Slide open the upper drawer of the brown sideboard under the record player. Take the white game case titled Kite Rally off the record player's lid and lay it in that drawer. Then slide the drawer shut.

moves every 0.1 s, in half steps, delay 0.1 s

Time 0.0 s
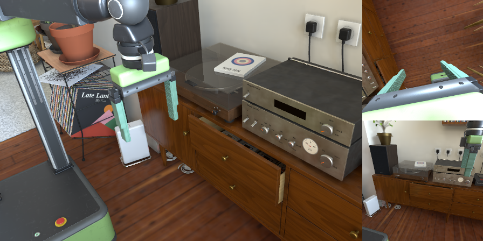C532 R474598408500600500418500442110e453531422

hold
R505500511499494498500
R512500530501486496493
R522500550500476494500
R530498564499468490496
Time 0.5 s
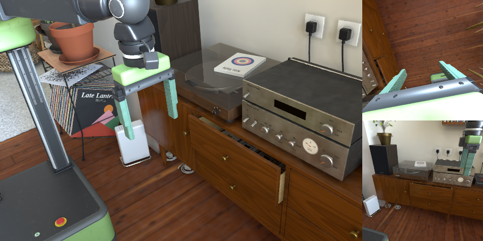C532 R475598410501600500421501438103e453531424

R537498575499462488500
R540498585498458486495
R541498590498456486500
R542496594498456486496
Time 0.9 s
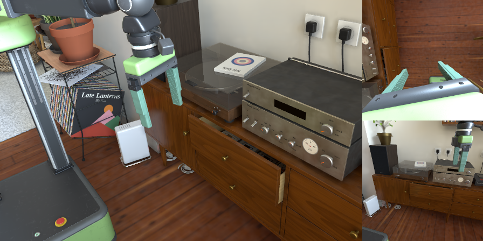C532 R482597425509600500439506421094e454531437

R542496594500456485500
R543496596500454485495
R543494596500454485500
R543494596498454486496
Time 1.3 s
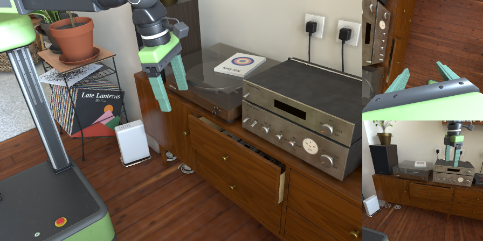C532 R489597441517599503462509408085e455531450

R541494597498454486500
R541494597498456486495
R541492599498456486500
R541492599498456486495
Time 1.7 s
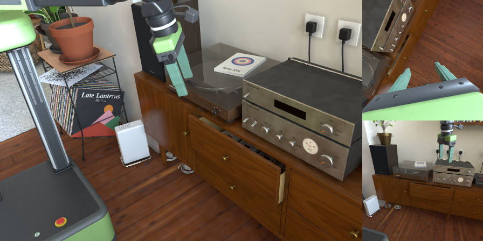C532 R496596457523597507488510401076e457531462

R541492599498454486500
R539490599498454486496
R539490597498454484500
R537490600500456484495
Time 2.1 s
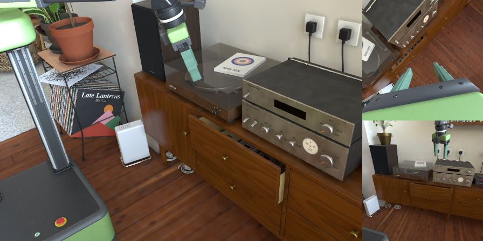C532 R502594473528595512515508401067e459530473

R537490600500456485500
R537490600498456486496
R536490596498456486500
R533490592498458486500
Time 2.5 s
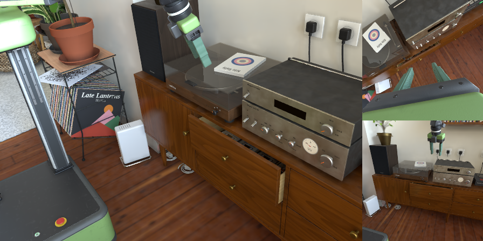C532 R508593490532593519540505409058e463531483

R530490581499462488500
R525492568499468488500
R517494549500478492500
R509496526501488496497
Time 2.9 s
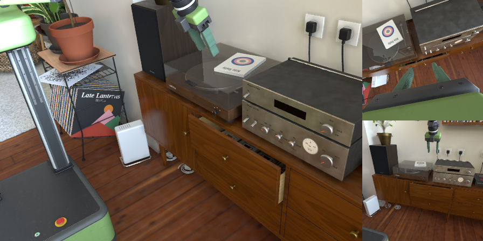C532 R513592502534591524557500418058e466531490

R503498512499494498497
R501500504500498500500
hold
hold
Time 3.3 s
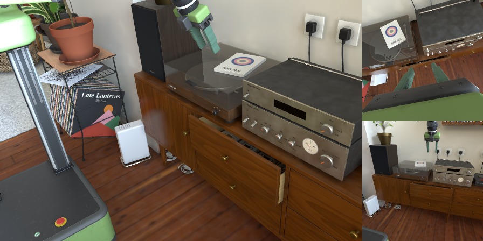C532 R513591503534591525559500419055e466531491

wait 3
R499504498
R499510498e498510499
R500518500e498520499
R500528500e498528501
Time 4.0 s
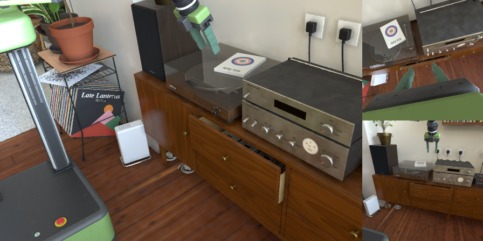C532 R513593503534591525559500419055e466532491

R500536500e498538501
R500546500e498546501
R500554500e500552500
R500562500e502556501
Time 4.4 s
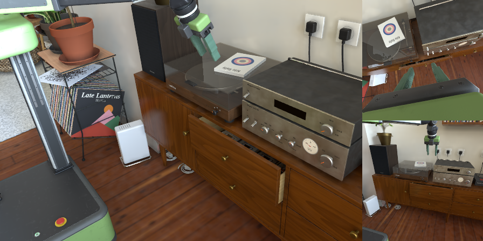C532 R513600503534591525559500419055e466539491

R500568500e505558505
R500570500e505558505
R500570500e505558503
R500568500e502558501
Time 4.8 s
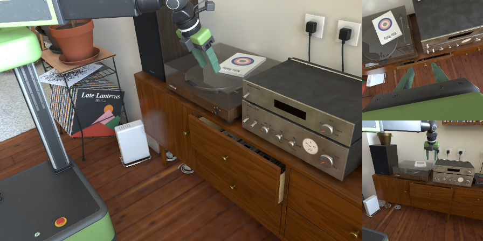C532 R513610503533591524559500419055e467549491

R500566500e500558500
R500568500e500558500
R500568500e500558500
R500568500e500558500
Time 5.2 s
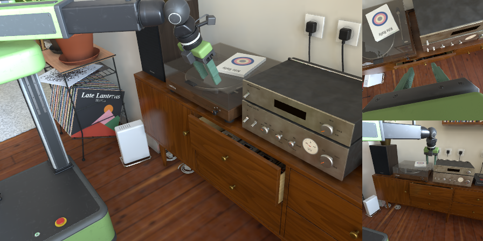C532 R513620503532592524559500419055e467559491

R500568500e500558500
R499568498e500558500
R499568498e500558500
R499568498e500558500
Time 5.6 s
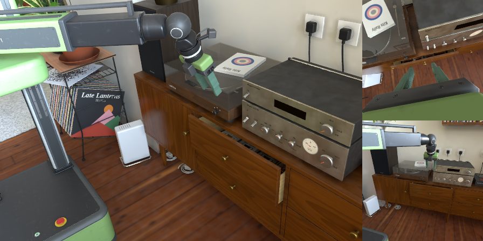C532 R513630503532592524559500419055e467569491

R500566500e500558500
R500566500e500558500
R502566499e500558500
R502568499e502558501
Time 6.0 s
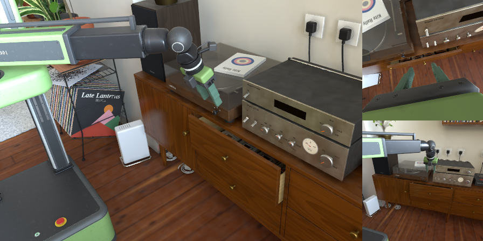C532 R513640503533591524559500419055e467579491

R500568500e502558501
R500568500e501558502
R500568500e501558502
R500568500e500558500
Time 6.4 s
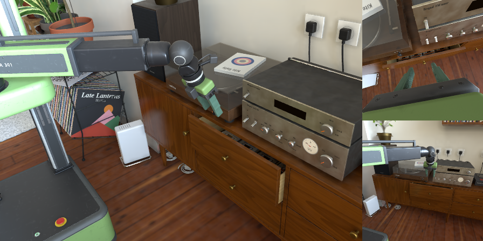C532 R513650503532592524559500419055e467589491

R500566500e498558501
R500568500e500558500
R500566500e498558501
R500566500e500558500
